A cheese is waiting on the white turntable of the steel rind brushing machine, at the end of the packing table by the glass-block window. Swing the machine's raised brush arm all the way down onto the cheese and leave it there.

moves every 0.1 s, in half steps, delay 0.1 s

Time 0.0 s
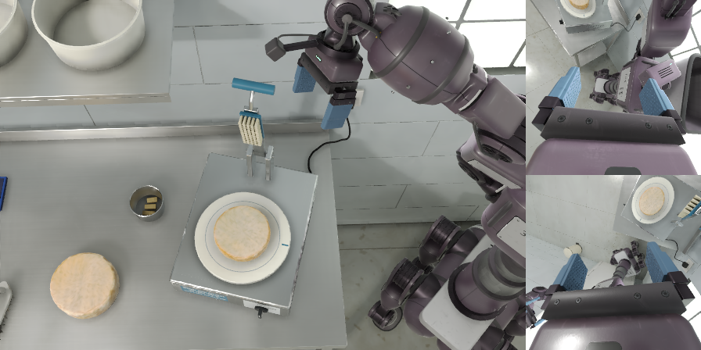C564 R520705379478589460458529586094e601706369 L628716308453568557563481575094e688750239

hold
R498506508500504500500
R496516518500508500492
R492530537500514502500
R487542557499522504495
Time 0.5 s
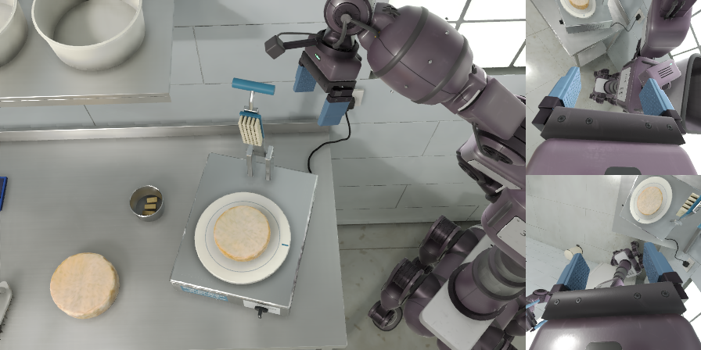C564 R520707382476589461462529588086e601706369 L628716308453568557563481575094e688750239

R488552573497528503500
R487556583497530503494
R487558587497530505500
R487558585497530505493
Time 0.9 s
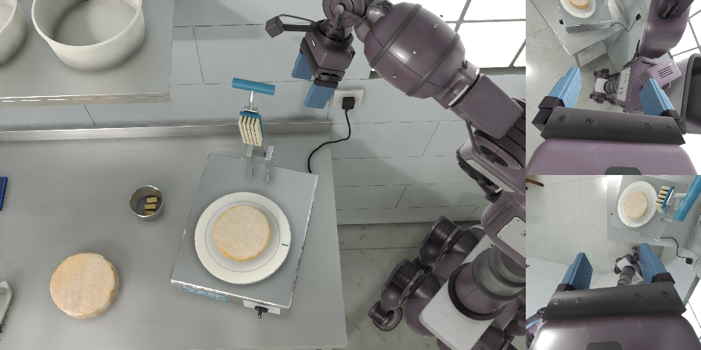C564 R517719398466587465480530593075e600706368 L628716308453568556563481575094e688750239

R487560585495530505500
R485562583495532505493e478502514
R479566573494534507500
R472568561492536508495
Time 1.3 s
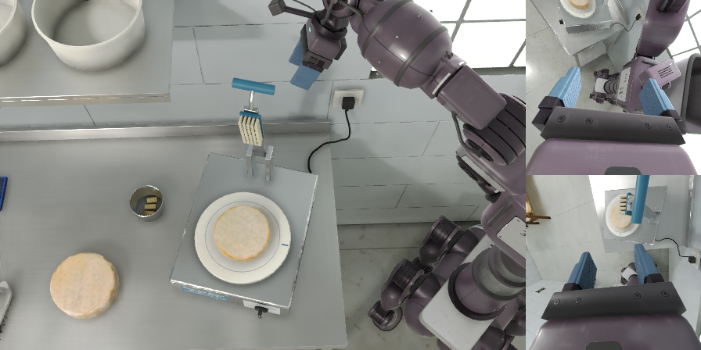C564 R513732417454584470501534594061e596707370 L628716308453568557563481575094e688751239

R470560540492532508500
R473548519492526506500
R483528504495516505500
R494510499
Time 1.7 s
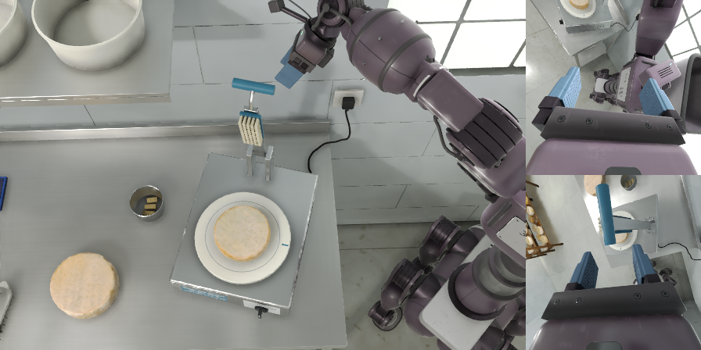C564 R507745424444579476519540589056e590710369 L628716308454568556563481575094e688751239

R500500498500502500500
hold
R498500500
R493508496
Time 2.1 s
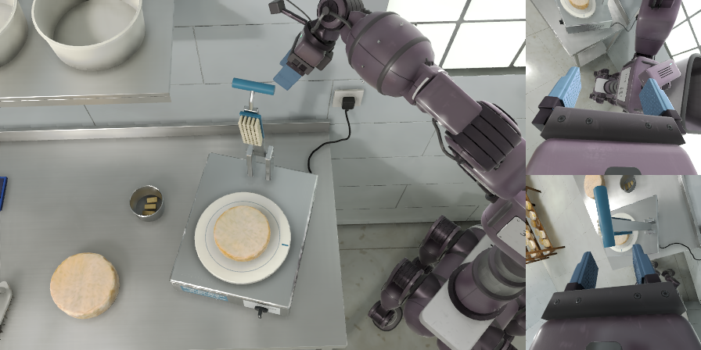C564 R507745424443579477521541589056e589710368 L628716308453568556563481575094e688750239

R486518491
R477530485
R469542481500500500489
R467544482
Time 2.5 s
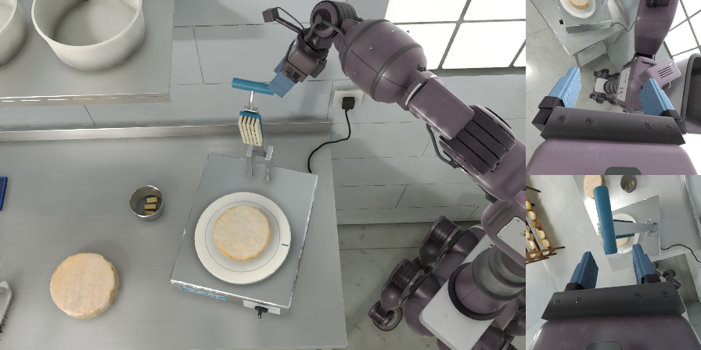C564 R503750422443579477521541589056e587712367 L629716308453568556563481575094e688750239

R470540487500500500460
R479530491500500500460
R489518495500500500460
R497508497500500500469
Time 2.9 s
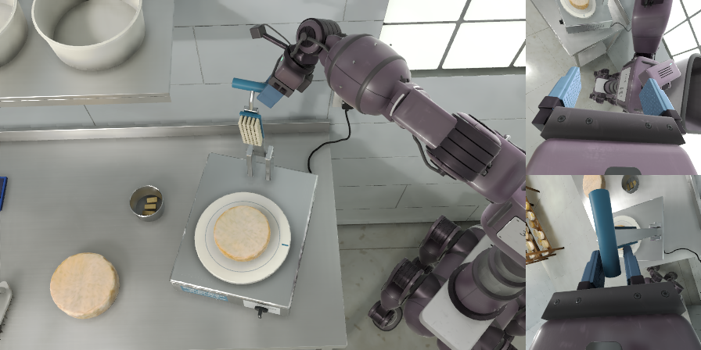C564 R498758419444579477521541589024e582715366 L628716308453568556563481575094e688751239

hold
hold
R497504487
R492506470498500502500
R486510446496500501500e512506476
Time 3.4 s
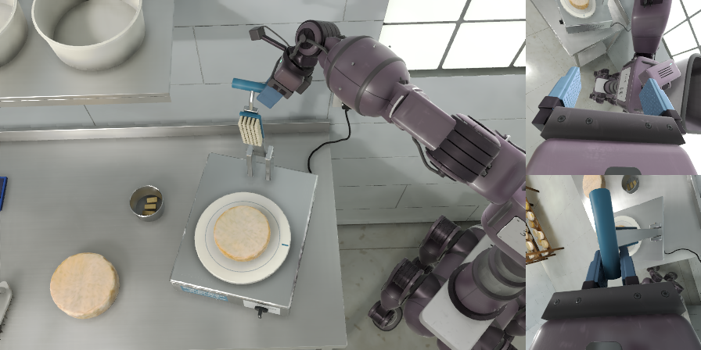C564 R497758418443579477521540589022e582715364 L629716308453568556563481575094e688751239

R482514426494500501500
R477522411494500501500
R476528404491500502500
R476534404491500502500
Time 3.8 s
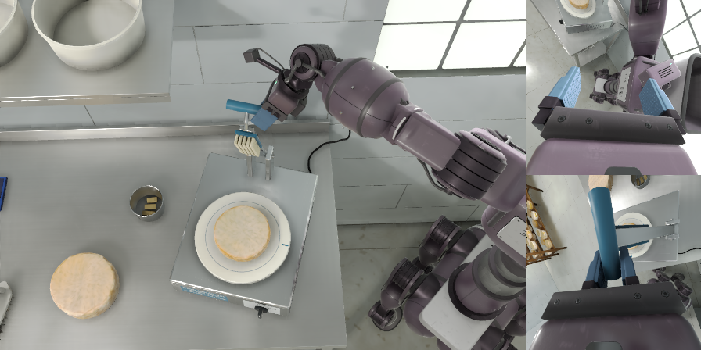C564 R494761403443578475520543588022e584718357 L629716308453568556563481575094e688750239

R478538407491500502500
R477544409491500502500
R479550413491500502500e507522467
R480556418491500502500e512500492
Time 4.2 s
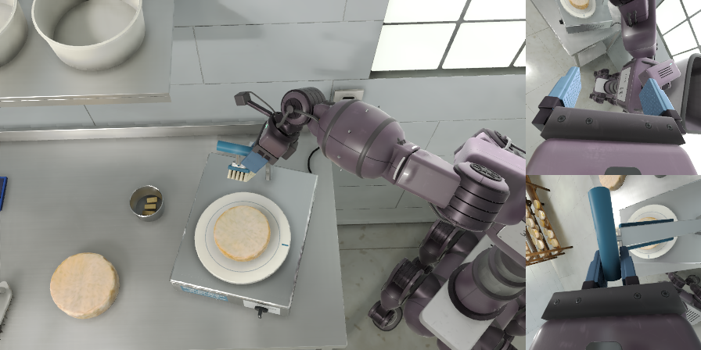C564 R489769382442576472520547586022e586725345 L629716308453568556563481575094e688750239

R481560422492500500500e510494500
R482566426492500500500e498510489
R483570429491500502500
R484576435491500502500e485524484
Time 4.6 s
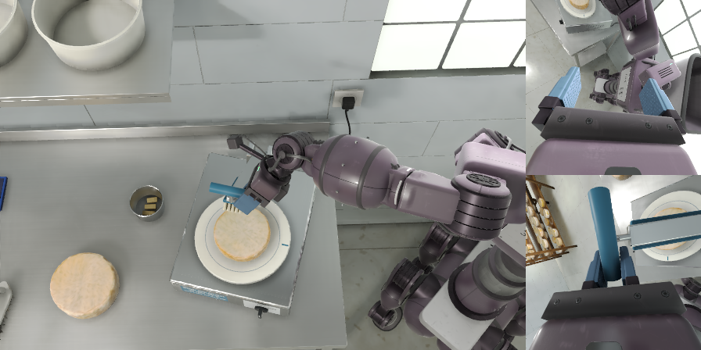C564 R485782364441574468519551584022e587727342 L629716308453568556563481575094e688750239

R485580439491500502500e482524488
R487582448491500502500e477532483
R488586452491500502500e477542476
R491590459491500502500e472546477
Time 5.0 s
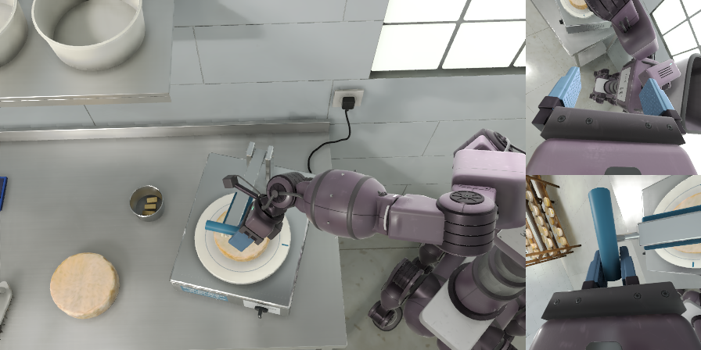C564 R481800350440572464519556581022e583734337 L629716308453568556563481575094e688750239

R492594463492500500500e470552477
R494594472491500502500e468544487
R495594476491500502500e463550490
R498590483494500501500e468554487
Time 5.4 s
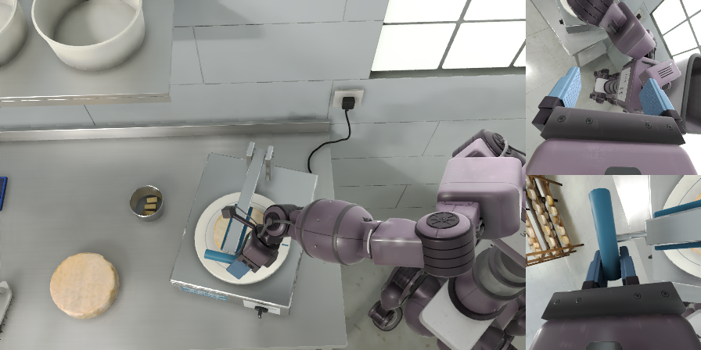C564 R479820341440569461518560578022e577745333 L628716308453568557563481575094e688750239

R498582489494500501500e477568476
R499564494493502503500e487564475
R500546498e495554478
R500528500496502501500e500542482
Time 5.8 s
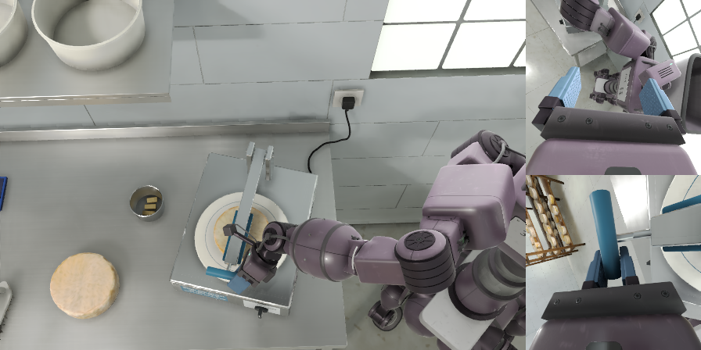C564 R478839337439567458517563576022e572759328 L628716308453568556563481575094e688750239

R500516500e504532484
R502514500
hold
hold
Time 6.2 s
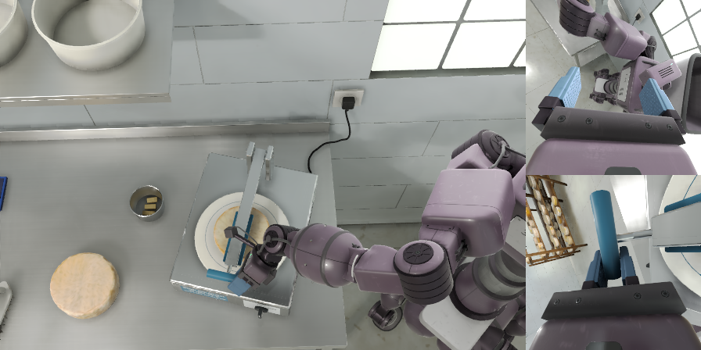C564 R478841337438566457517565574022e572765325 L629716308453568556564481575094e689750239

hold
R502510500500500498510
R500504500500500498518
hold
R500502500
